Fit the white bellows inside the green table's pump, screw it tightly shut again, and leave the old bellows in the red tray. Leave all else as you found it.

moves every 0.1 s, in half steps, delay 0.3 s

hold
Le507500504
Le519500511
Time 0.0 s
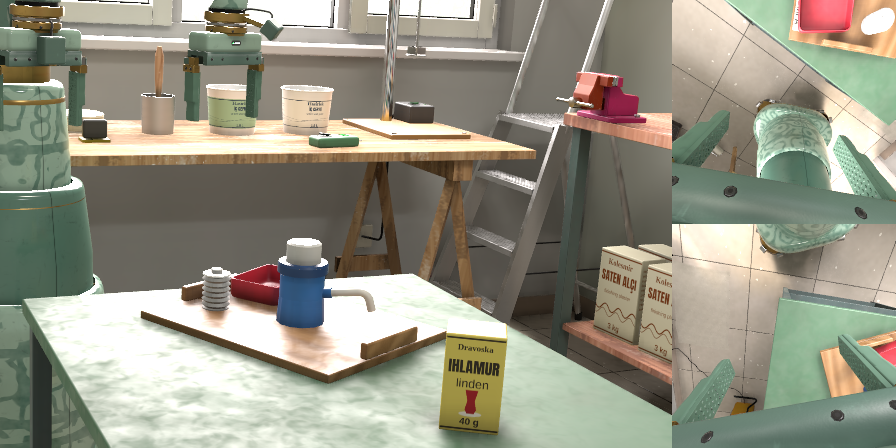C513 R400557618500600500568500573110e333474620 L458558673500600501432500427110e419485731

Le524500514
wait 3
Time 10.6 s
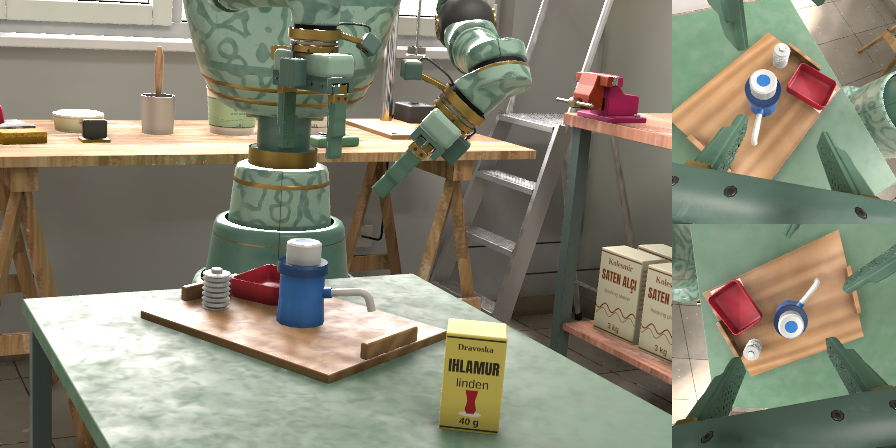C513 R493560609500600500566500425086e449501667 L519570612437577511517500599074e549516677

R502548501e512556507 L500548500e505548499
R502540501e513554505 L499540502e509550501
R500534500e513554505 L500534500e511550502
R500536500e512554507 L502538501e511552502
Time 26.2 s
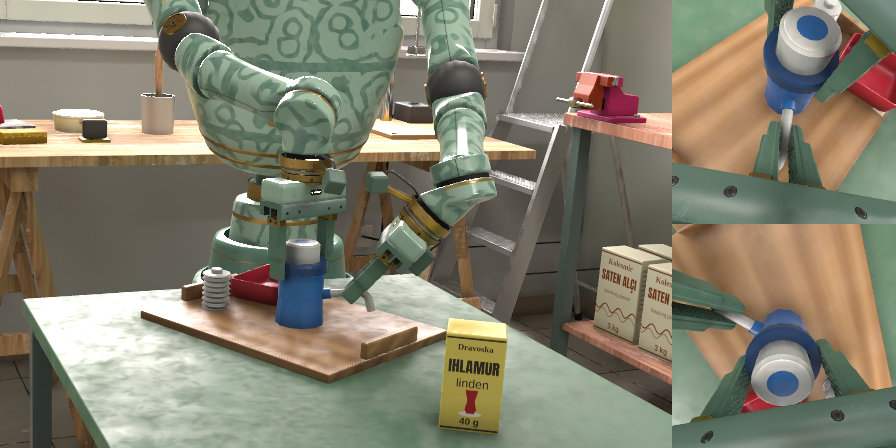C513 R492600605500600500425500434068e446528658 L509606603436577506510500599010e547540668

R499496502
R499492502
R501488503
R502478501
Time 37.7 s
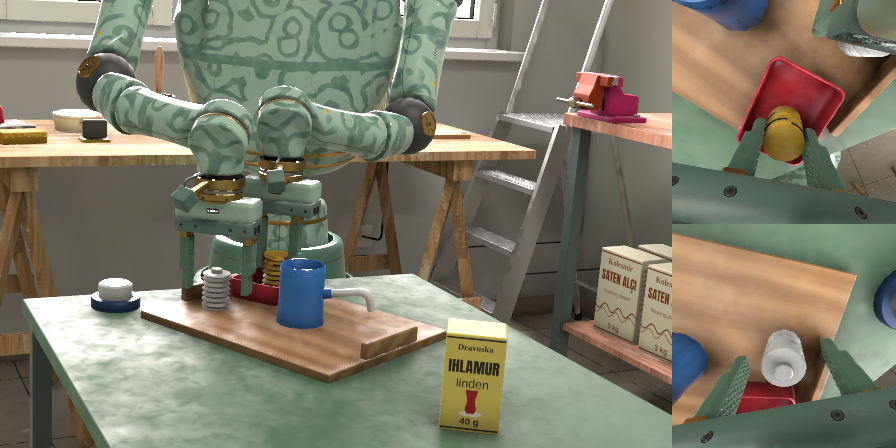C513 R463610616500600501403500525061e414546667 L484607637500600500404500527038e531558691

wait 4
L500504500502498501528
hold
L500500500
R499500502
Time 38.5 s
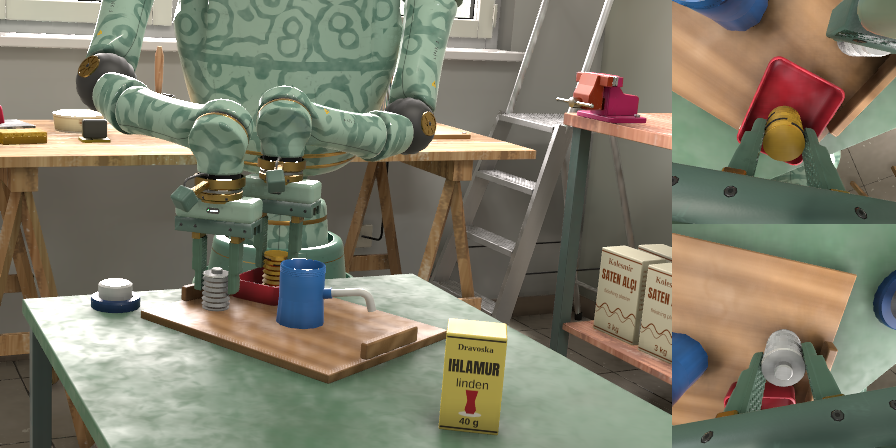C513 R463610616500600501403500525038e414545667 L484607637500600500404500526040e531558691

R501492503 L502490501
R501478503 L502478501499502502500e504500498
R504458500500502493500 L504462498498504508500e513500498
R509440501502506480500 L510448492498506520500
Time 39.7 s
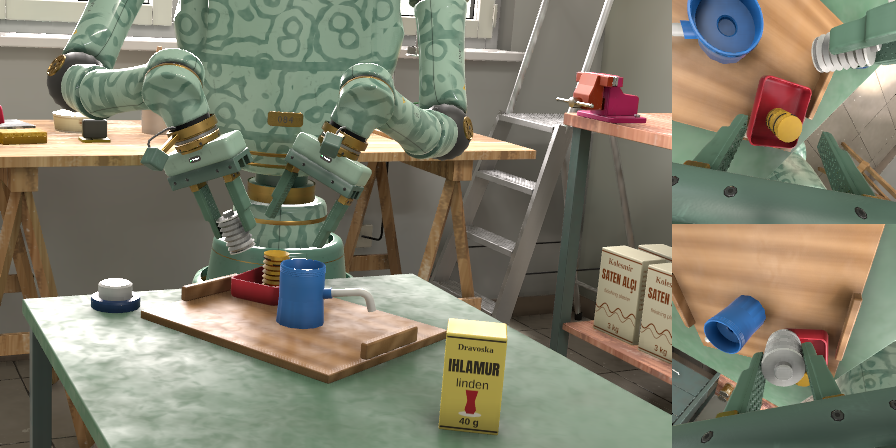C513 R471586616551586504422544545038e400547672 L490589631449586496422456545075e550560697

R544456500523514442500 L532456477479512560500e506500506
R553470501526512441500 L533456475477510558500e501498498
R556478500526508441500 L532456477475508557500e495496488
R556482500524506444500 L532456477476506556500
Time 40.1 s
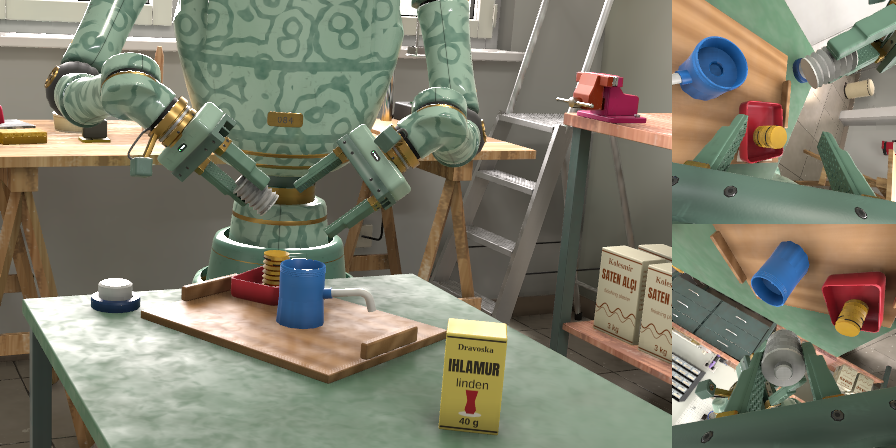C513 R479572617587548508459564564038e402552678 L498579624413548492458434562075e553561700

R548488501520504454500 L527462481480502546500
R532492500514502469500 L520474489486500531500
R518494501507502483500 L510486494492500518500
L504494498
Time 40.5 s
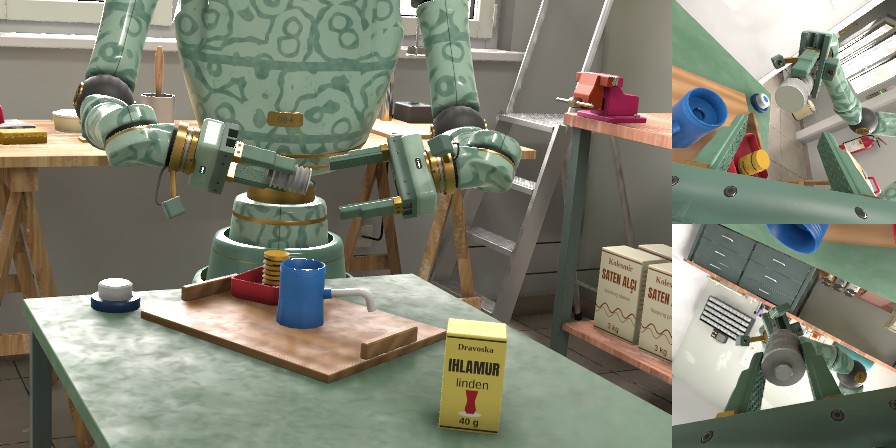C513 R490569617599512509486563577038e415555680 L505571620401512491485435575075e552560696

R500500500501500498500
hold
hold
L489498498
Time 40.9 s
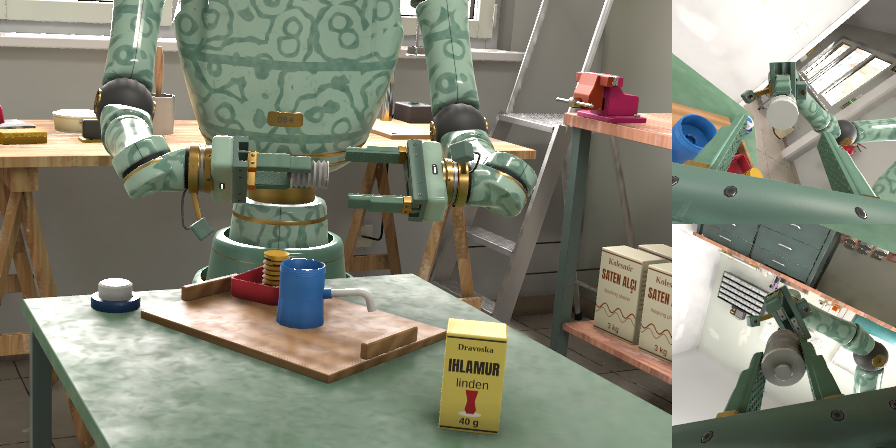C513 R493568617600500508493559580038e418556680 L507568618400500491493438578075e552559695

R501498503 L480498495
L465498493
L456498492
L459498494
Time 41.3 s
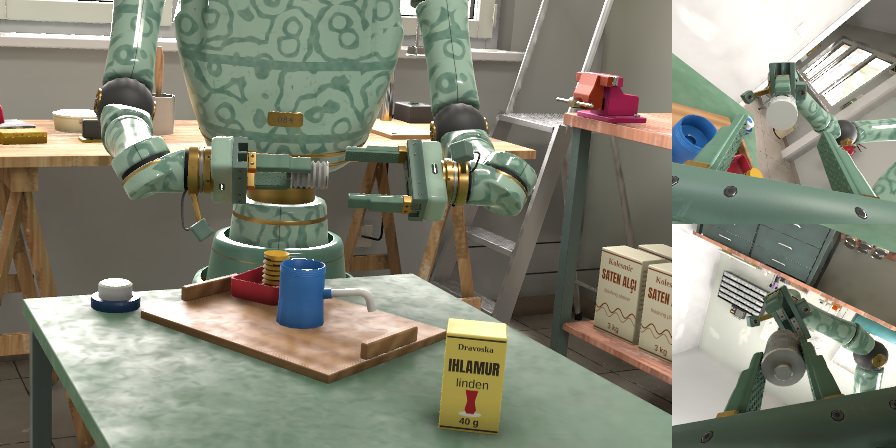C513 R493568617600499508493559580038e418556680 L505568618400500491493438578075e551559694

L467498497
L479498499
L490498501
L497500501
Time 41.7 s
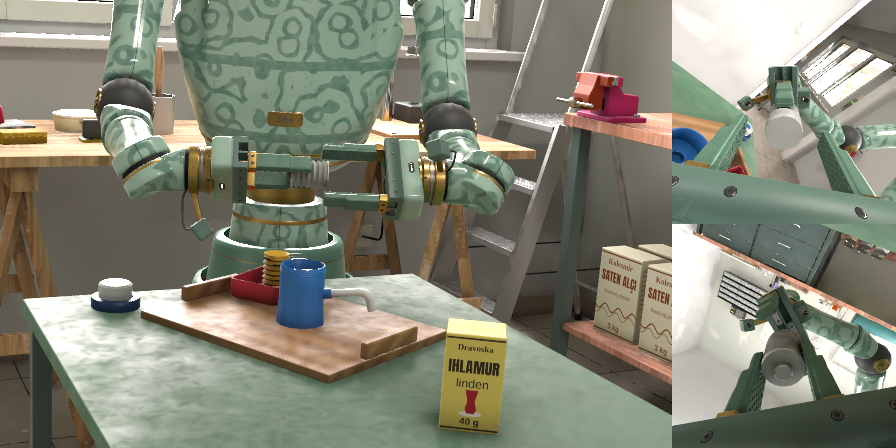C513 R493568617600500508493559580038e418556680 L497568616400500491493438578075e546559693

hold
hold
L500500500500500500460
L500500500500500500460
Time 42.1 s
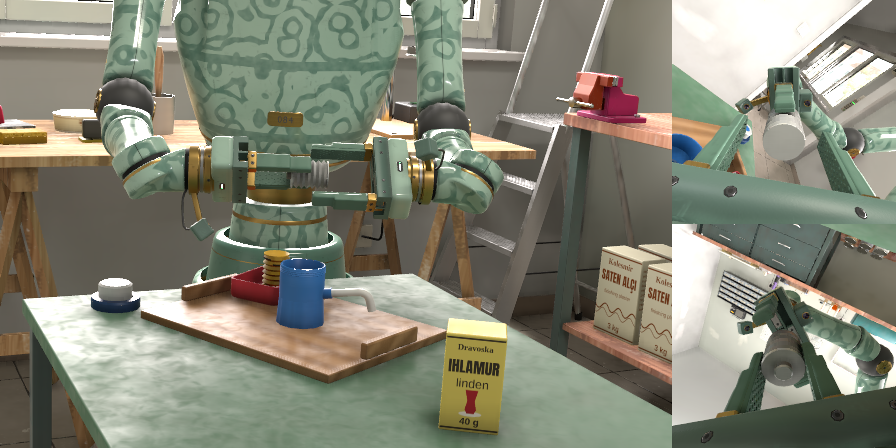C513 R493568617600500508493559580038e418556680 L495568616400500491493438578075e545559693

L499498502500500500460
hold
hold
hold
hold
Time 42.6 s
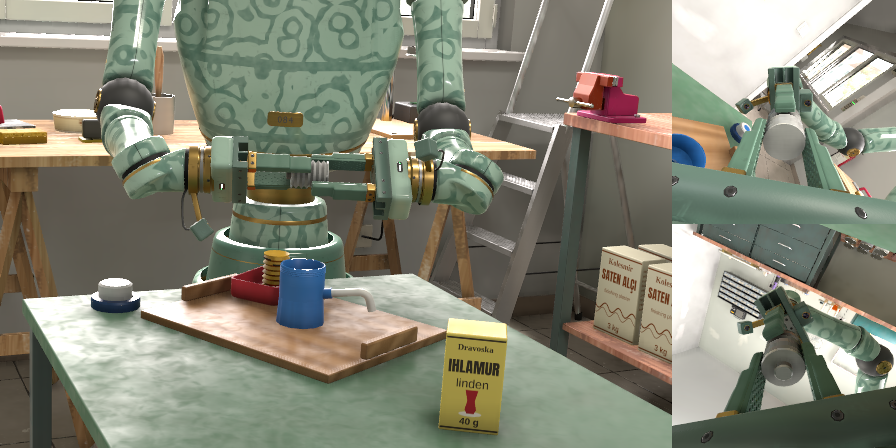C513 R493568617600500508493559580038e418556680 L495568616400500491493438578038e545559693

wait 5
R500500500500500500532
hold
R500498500 L501498503
hold
R493498500 L506500501498500499500
R477500500 L513500501496500495500
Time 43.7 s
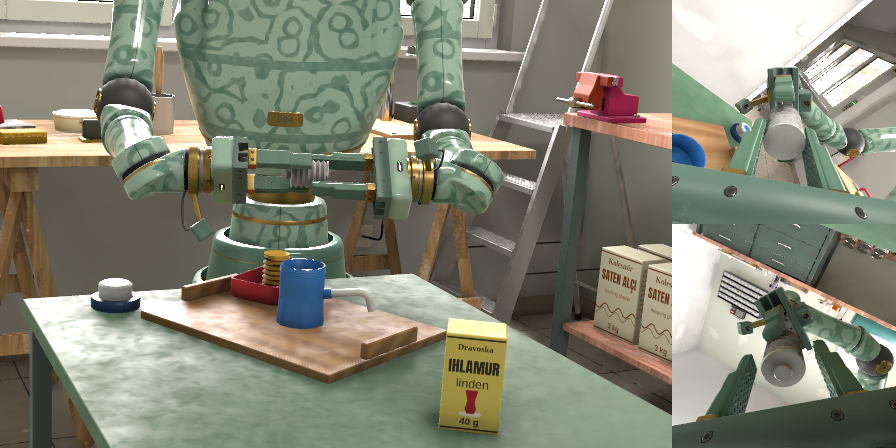C513 R493568617600499509493559580070e418556680 L495567616400500491493438578038e545559693

R458508501502500508500 L517504498486502485500
R437518500504500521500 L515512495472504469500
R429530502507500535510 L503518490456508456500e500494488
R430544505509502547500 L494522487448514446500e493494484
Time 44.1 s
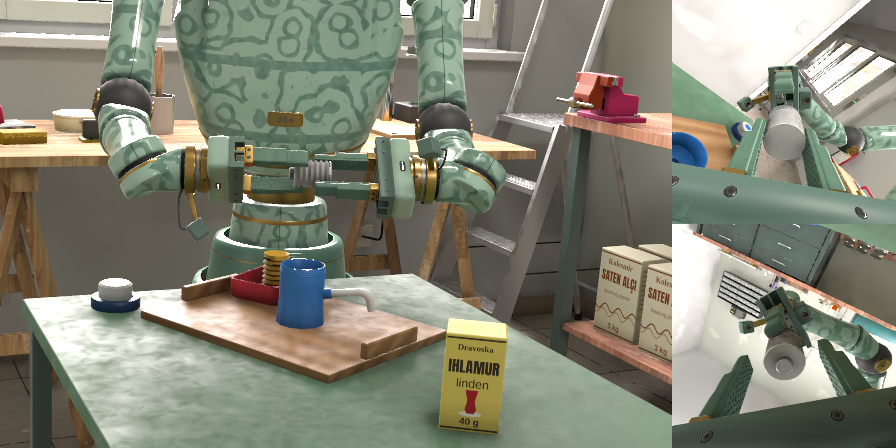C513 R490568617600501508493559581070e414556680 L497568616400503491491440580038e547559693

R430552508510504557500 L489522487447520441500e494490478
R430554508511506560500 L489522487446526438500e494486475
R429552507510508562500 L490522485449532440500
R426554507510508562500 L492522486454538440500
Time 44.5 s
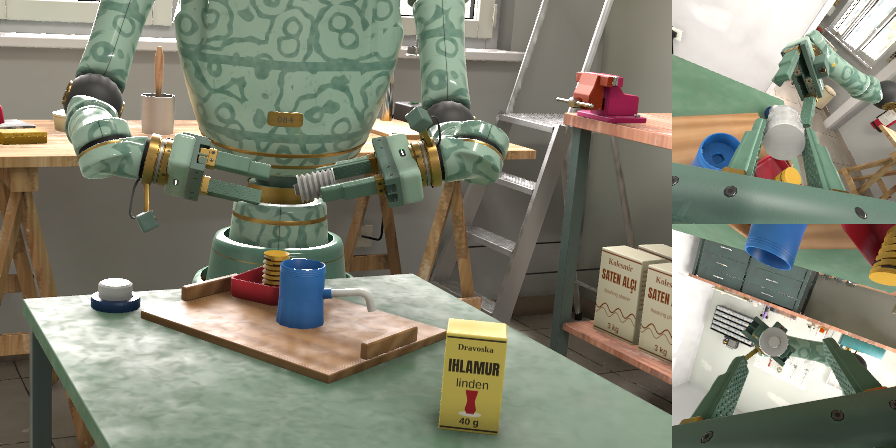C513 R474576617595530508477550584080e399554681 L497572614407536493483475595038e547557689

R424552506508510561500 L494520487458544441500
R422550507507512562500 L495518485464548439500
R423546505506514561500 L496518486468552440500
R423546505504514560500 L496516486475556441500e468464456
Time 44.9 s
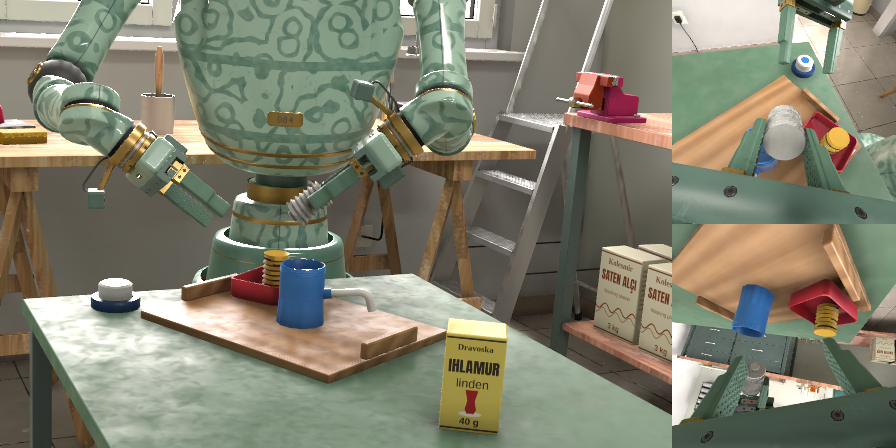C513 R458588618572570506464529588080e388548680 L495578611431572495509515599038e545553681

R422546507502514559500 L496514486482558443500e458460457
R424542506501516557500 L495512488488558446500
R439532506499514548500 L499508490494548455500
R458520505499508534500e509502496 L500504493498532468500
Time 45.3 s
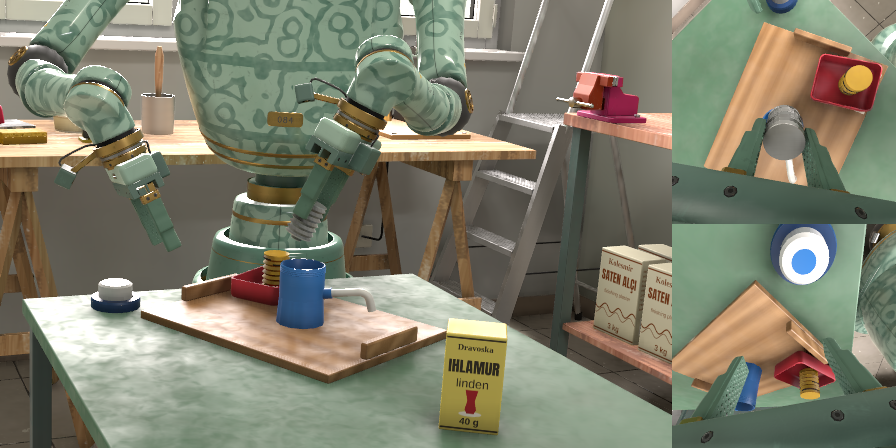C513 R441599619533594503464510593080e383544678 L494582607469595499557519580038e539544671

R477510503500504519500 L499502497498518483500
R492504502 L500500500
hold
hold
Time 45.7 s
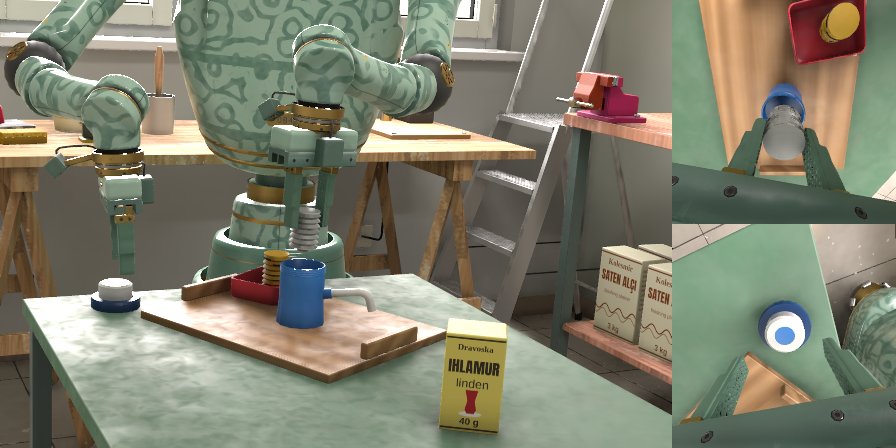C513 R429605620502600500471501596080e384544677 L494583605499600501582500557038e532537666

hold
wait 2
R502498501
hold
hold
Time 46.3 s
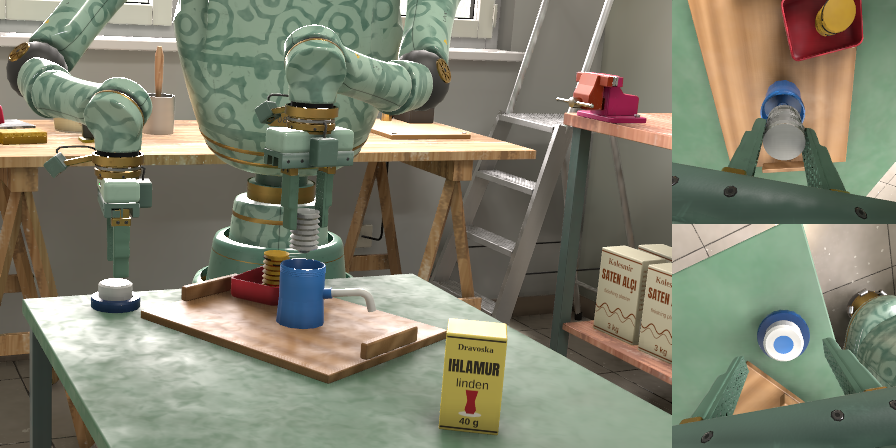C513 R428605620501600501471500596080e385544677 L494584605500600500583500556038e532537666

L500506500
L499516497
L499530497
L501538498
L500538500
L500532500
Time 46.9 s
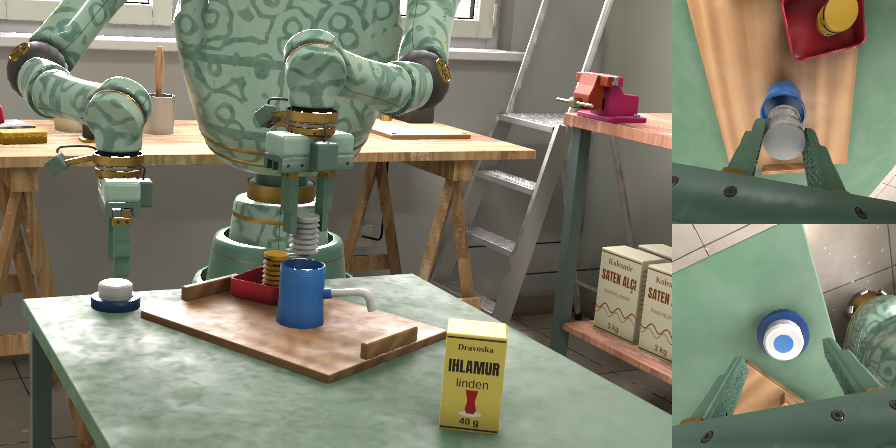C513 R428605620501600501471500596080e385543677 L494586604500600501583499556038e532537666

L500522500
L500512500
L499504502
hold
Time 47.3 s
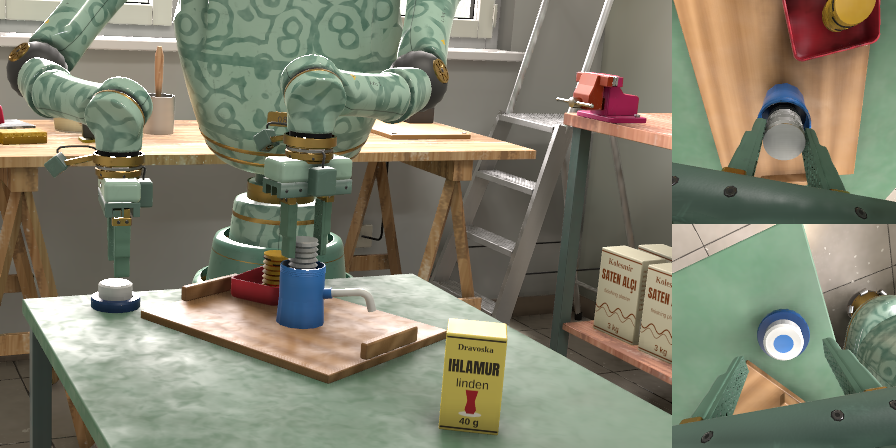C513 R428605620501600501471500596080e385544677 L494595604500600501583499556038e531538666

hold
L499502502500502500532
hold
L499502502500500500500
hold
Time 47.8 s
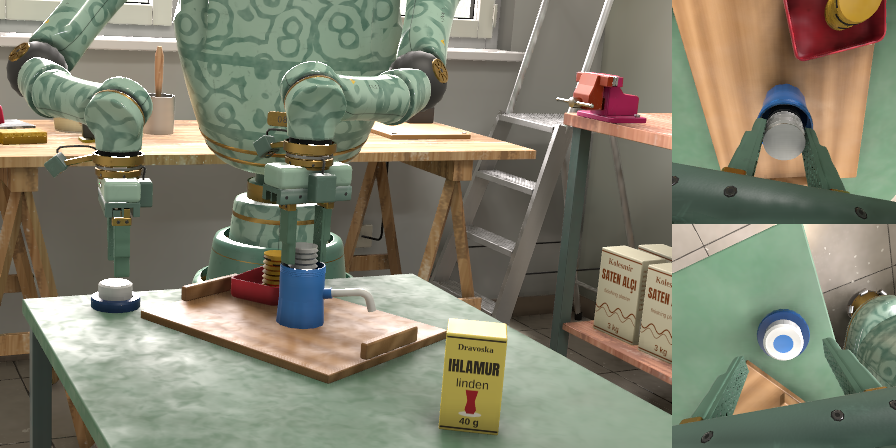C513 R428605620501600501471500596080e385544677 L494595604500600500583500556038e531538666

hold
hold
hold
hold
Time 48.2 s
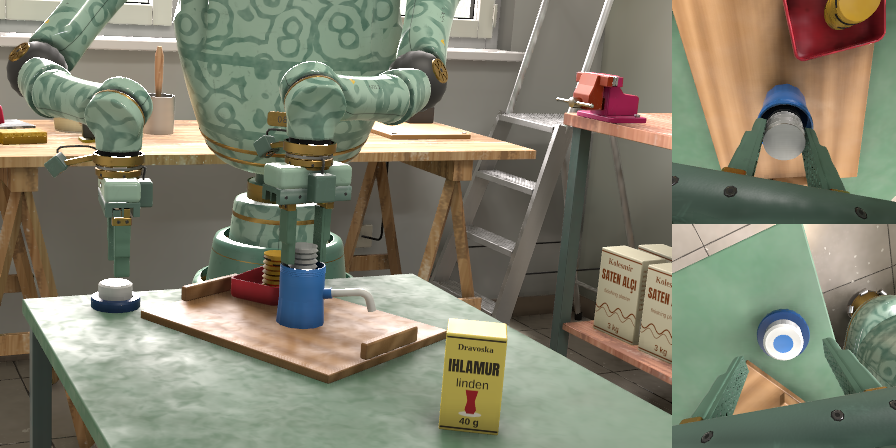C513 R428605620501600501471500596080e385544677 L494595604500600500583500556061e531538666

R501500503 L502498501
R499508502499500502500 L502490501
R497516501 L500478500
R497528501 L500462500
R497536501 L502450501
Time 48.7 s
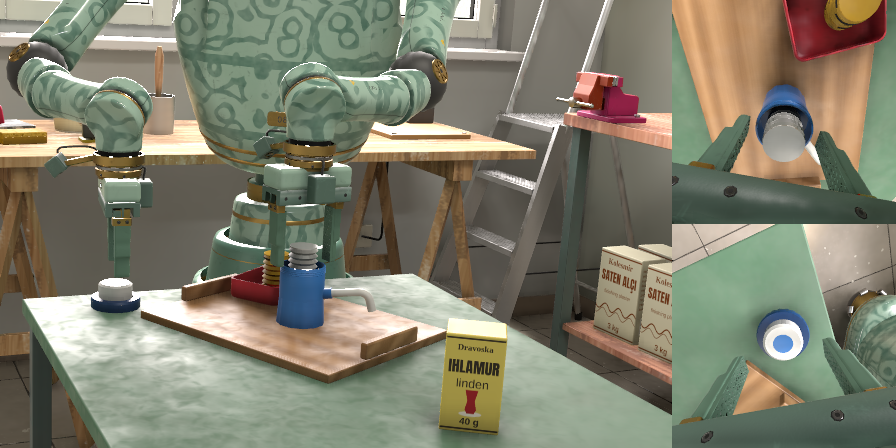C513 R428606620500600500471500596080e385544677 L494595604500600500583500555070e531538666

R500534500 L502458501
R500526500 L500474500
R499516502 L500486500
R499508502
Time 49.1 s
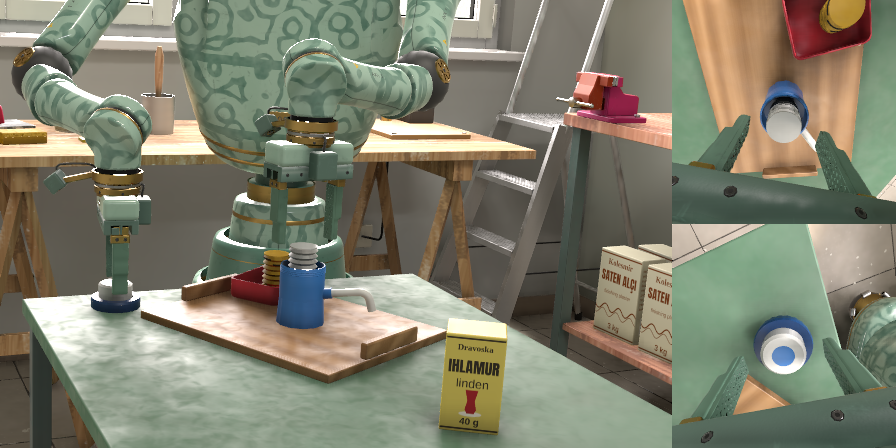C513 R428613620500600500471500596080e387546677 L494586604500600500583500555070e532537666

hold
hold
R500498500499500502460
R500498500499500502460
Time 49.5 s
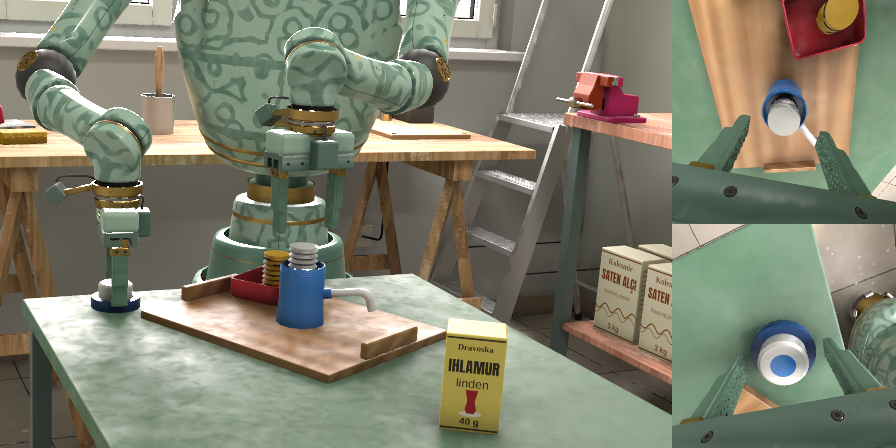C513 R428616620500600500471500596080e388546678 L494584604500600500583500556070e532537665

R500498500500500500460
hold
hold
hold
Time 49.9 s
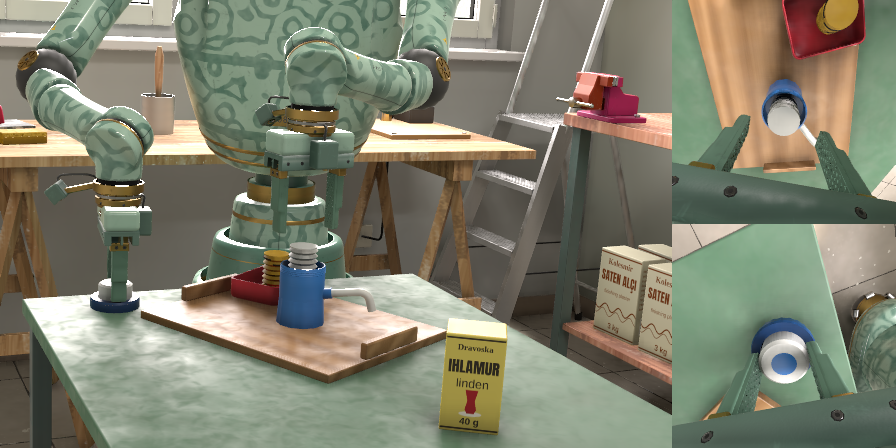C513 R428615620499600500471500596046e388546678 L494584604500600500583500555070e532537665

R501488503 L509500501500490507504
R503472502500496500500 L522502499504478516500
R515446497500484500500 L540508498508464530500
R531428495500468500500 L553516497513450540500
R549424492500448500500 L561524494522442545500
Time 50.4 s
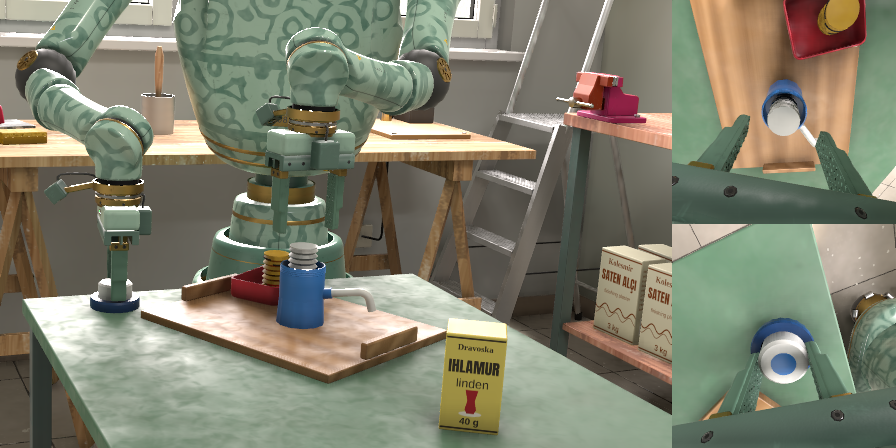C513 R428614620500600500471500596046e387546678 L496585604496600501580503560074e535538666

R563428488502432501500 L561528494528440547500
R568428487502426501500 L560530493532444544500
R570430488501426498500 L557526494532452540500
R571434486501426498500 L541518497526464531500
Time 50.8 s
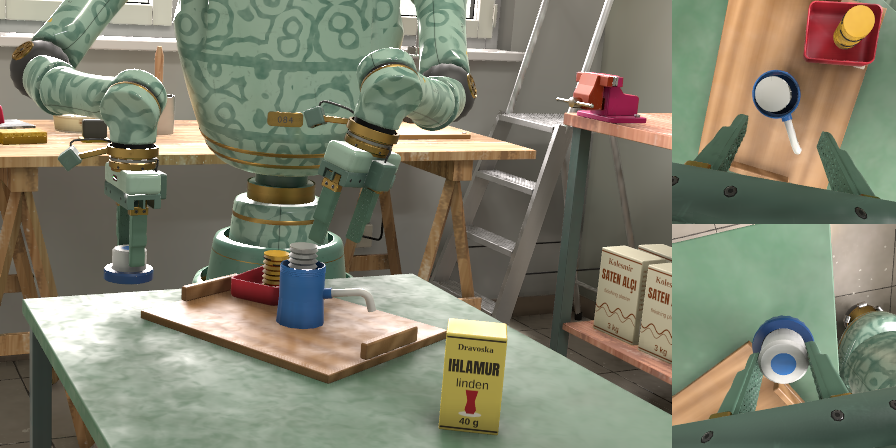C513 R436598618500600499443500582046e389541670 L507589603464593505547513587074e547543671

R575440484500424500500 L526510499517478519500
R582456483500424500500e571484463 L512504500509490508500
R591472484500424500500
R595488481498424499500
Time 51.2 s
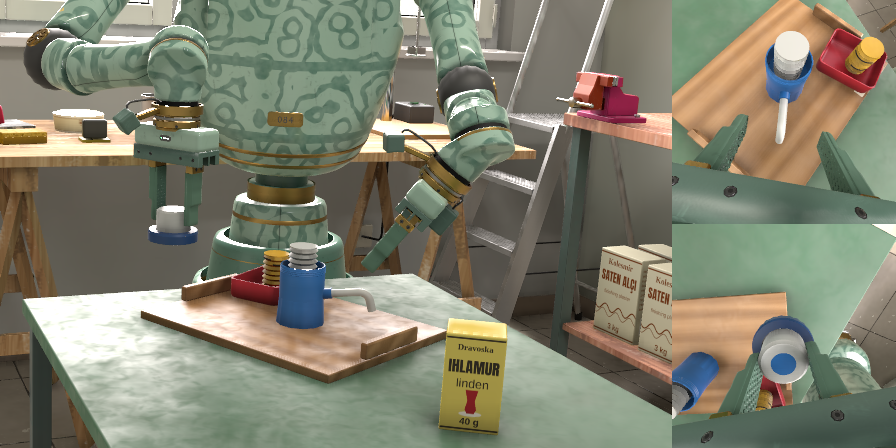C513 R452584615500600500407500537046e399535660 L518594602438578507514502599074e552541670

R597496481498424499500
R595504481498428499500 L502500501
R585508483498432499500
R561510487498448499500
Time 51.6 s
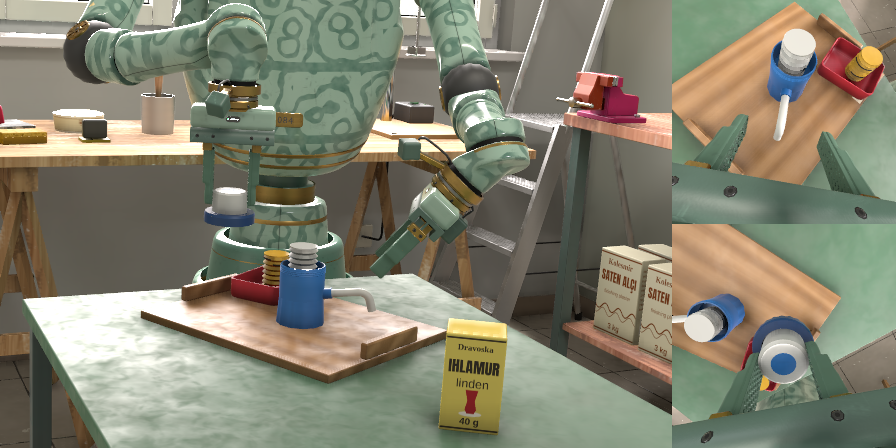C513 R473579611500600501402500478046e420532655 L519594602436577508511499599074e552541670

R537510492497468498500 L499498502
R516506496497484498500
hold
hold
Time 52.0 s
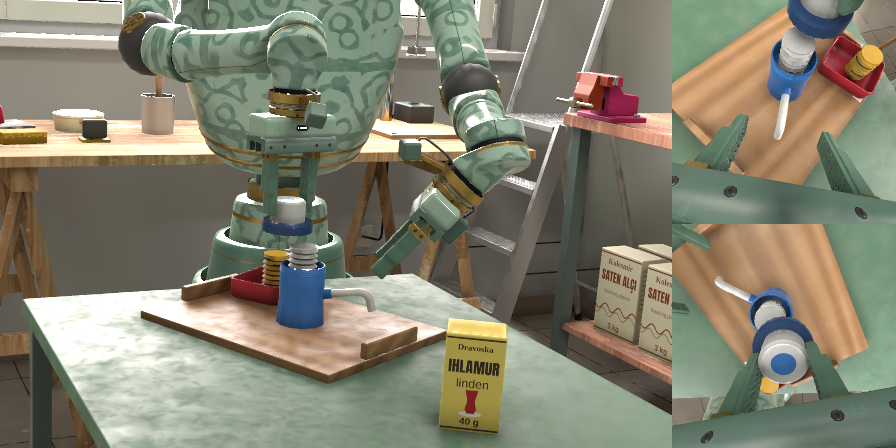C513 R490581608499600500423500436046e434528654 L519594602436577508511499599074e552541670

hold
hold
hold
hold
hold
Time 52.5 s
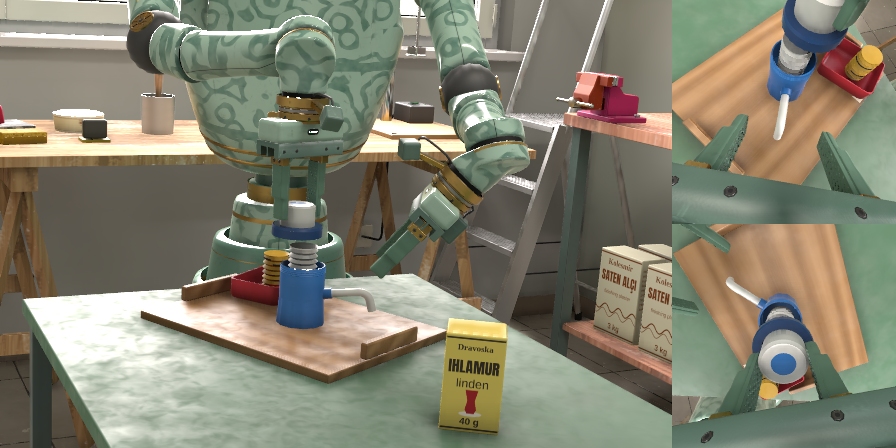C513 R490581608500600499424500434046e435528655 L519594602436577508511499599074e552541670

R502500497 L493508500500498500471
R508500491502500501500 L486518501
R512500488 L475530504499496502500
R512504488 L467540504497496501500
R507514492 L466540506
R505522496 L473530503
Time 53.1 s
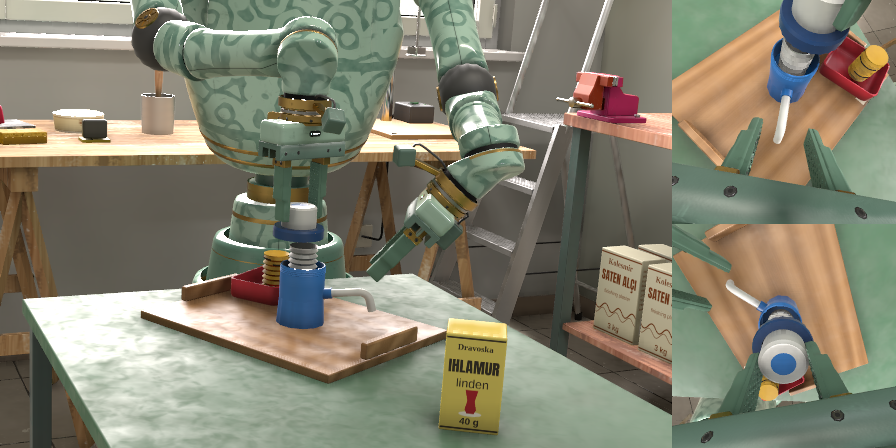C513 R492582606499600501424500434046e438526654 L515600603436576506509500600045e550542670

R501532498 L483516502
R500536500 L492508502
R499534502
R499528502
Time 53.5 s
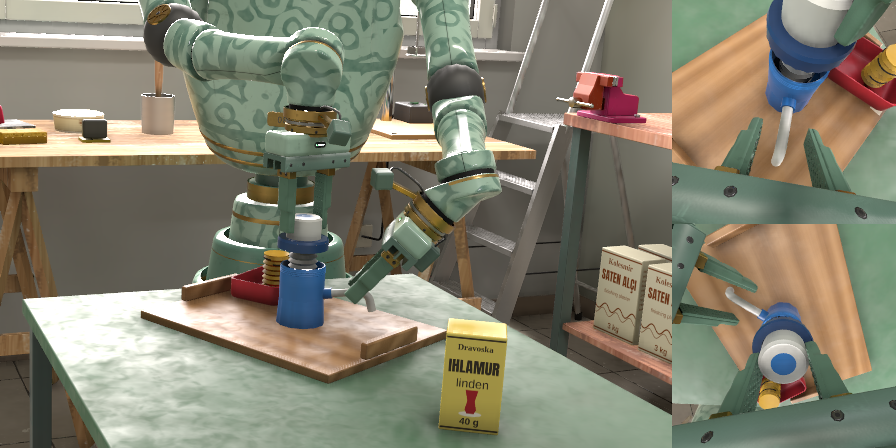C513 R493587605499600501425500434046e442525655 L510605603436576506509500600045e546542669

R499520502
R500510500
hold
R499502502
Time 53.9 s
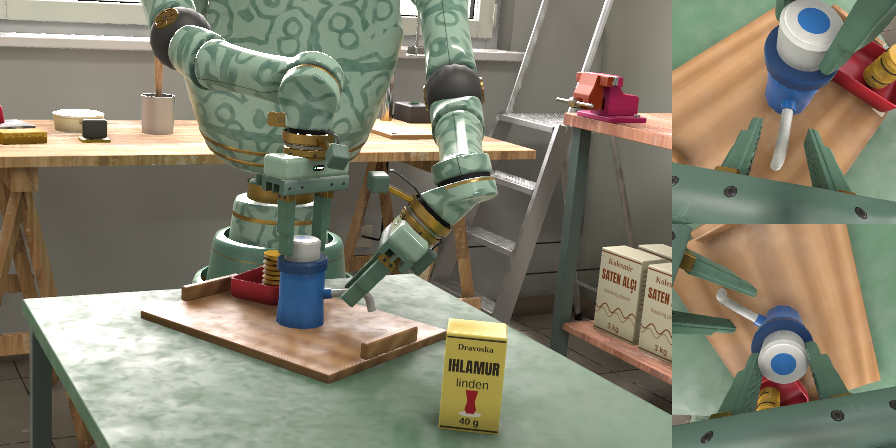C513 R492593605499600500425500434046e443526656 L510606603436577505509500600045e546542669

hold
hold
R499502502500500500540 L500500500500500500460
L500498500500500500460
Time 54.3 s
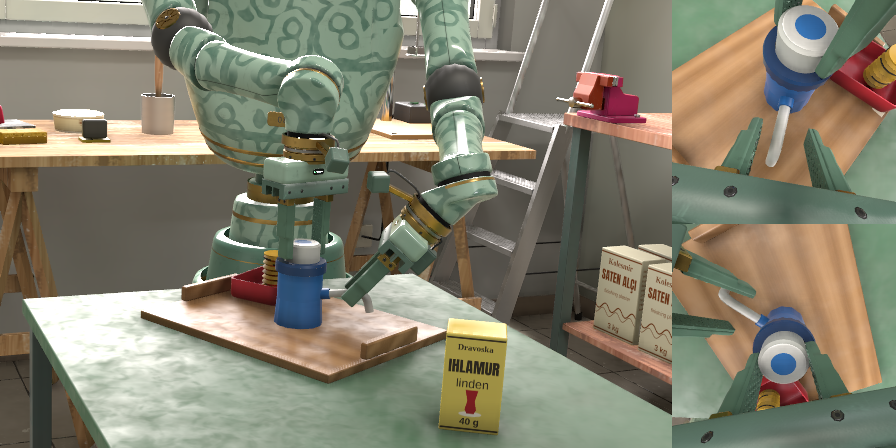C513 R493594605500600500425500434046e443527656 L510606603436577505509500600045e546542669

L500498500500500500463
hold
hold
hold
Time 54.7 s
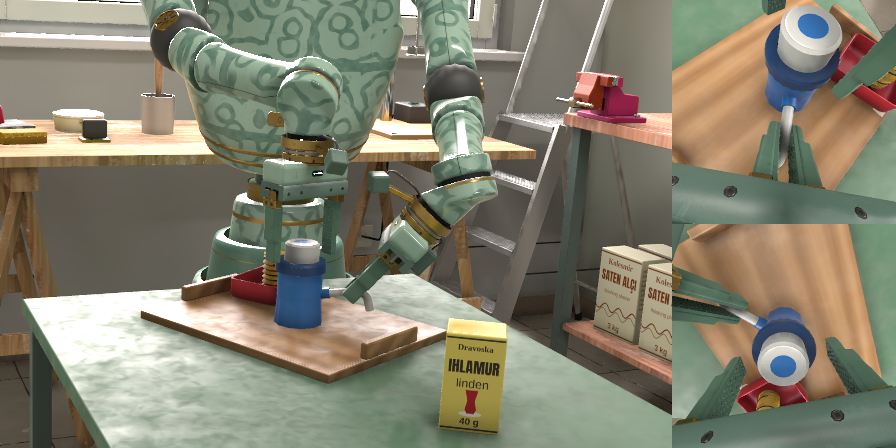C513 R492594605500600500425500434086e443527656 L510606603436577506509500600010e546542669

R502500501
R502506501
R500514500
R500522500
R500524500
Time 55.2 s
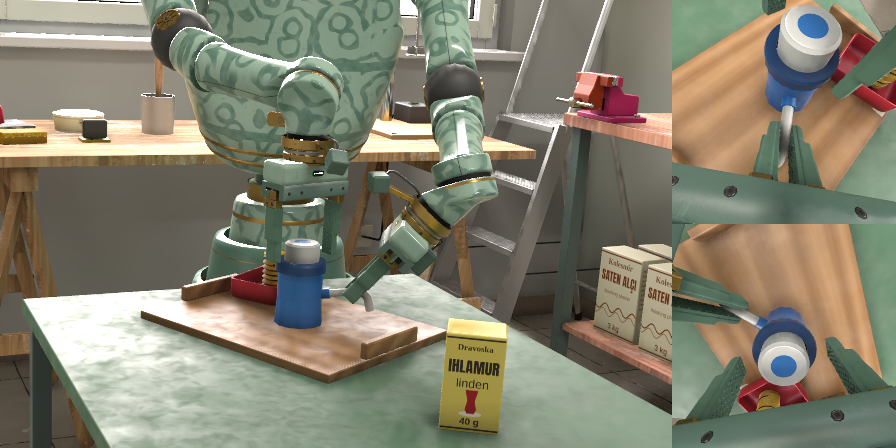C513 R493595605500600500425500434086e444527656 L510606603436576505509500600010e546542669

R500518500
R500510500
hold
hold
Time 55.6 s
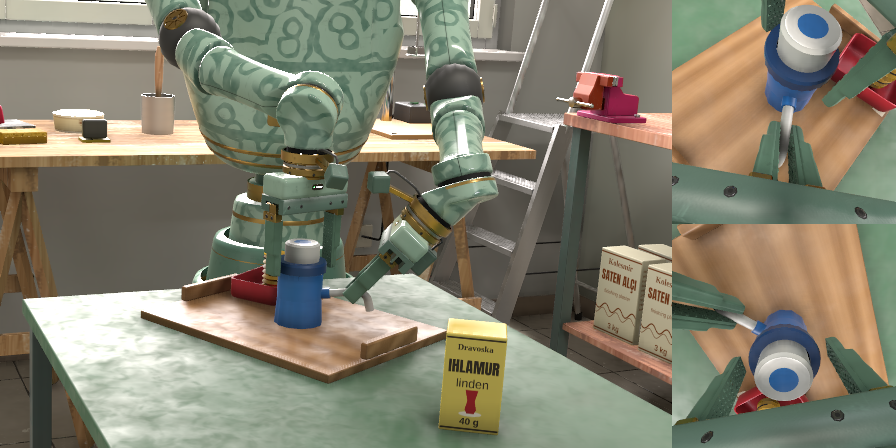C513 R493600605500600501425500434086e447526657 L510606603436576506509500600010e546542669

R499498502500502500460
R499500502500502500460
R500500500500500500460
R500500500500500500490
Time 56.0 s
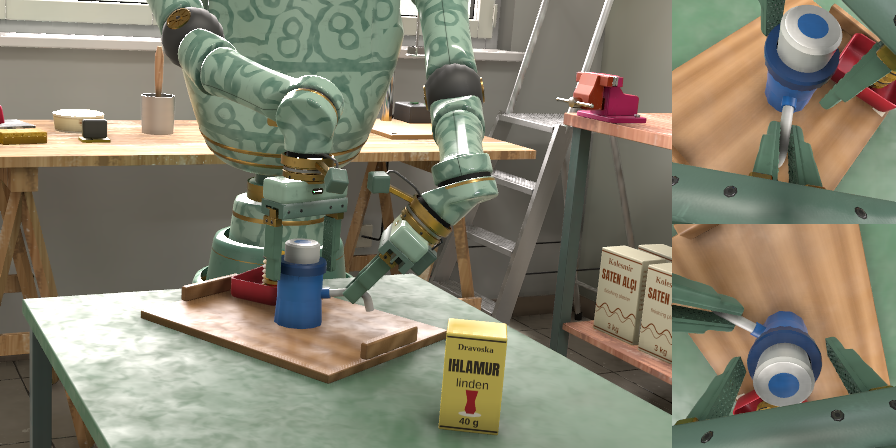C513 R493600605500600500424500435069e447526658 L510606603436577506509500600010e546542669

R500500500500500500490
R499500502500500500490
hold
hold
hold
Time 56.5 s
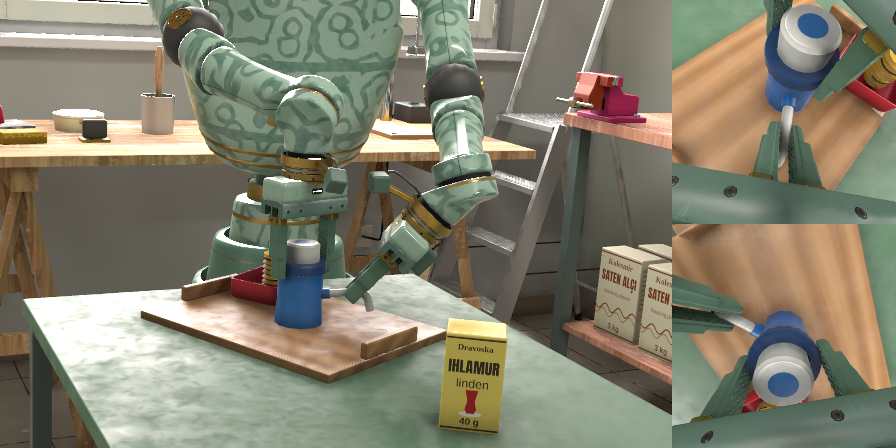C513 R493600605500600500424500435068e447526658 L510606603436577505509500600010e546542669

hold
R500500500500522500500
R500500500500548500500
R500500500500576500500
R501500503500596500500
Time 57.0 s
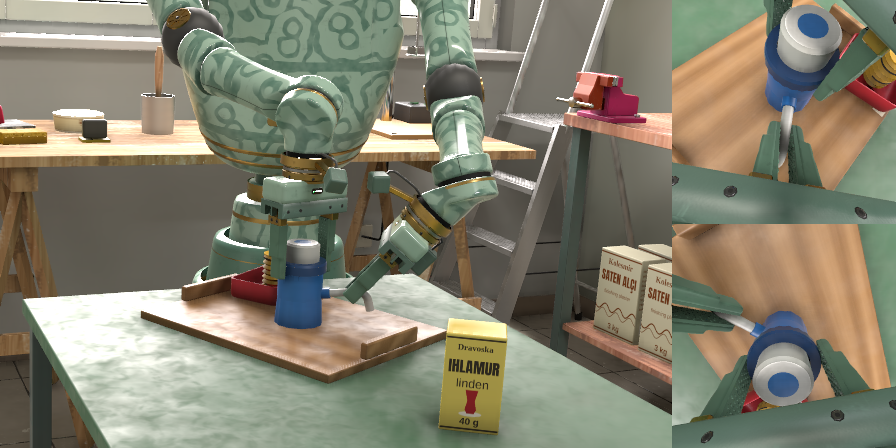C513 R493600605500600501420500440068e447526658 L510606603436577505509500600010e546542669

R501500503500604500500
R501500503500606500500
R502500501500604500500
R502500501500604500500
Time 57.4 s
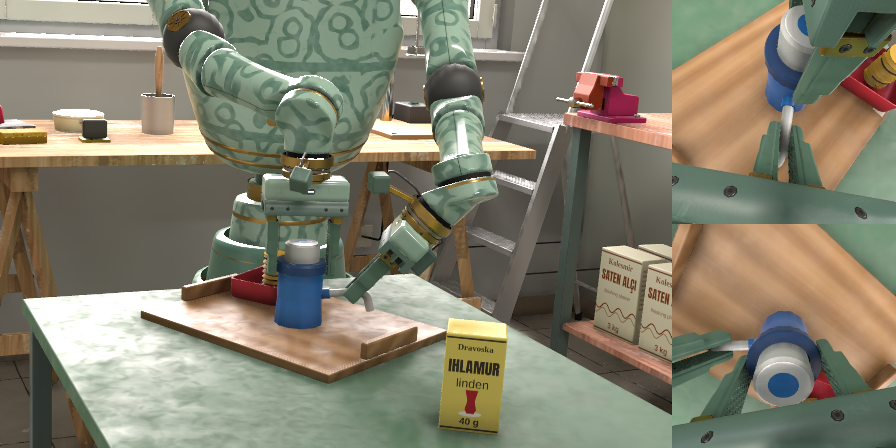C513 R493600605500600501400500504068e447527658 L510606603436577505509500600010e546542669

R502502501500606500500
R501502503500606500500
R499502502500606500500
R499502502500606500500e501496498
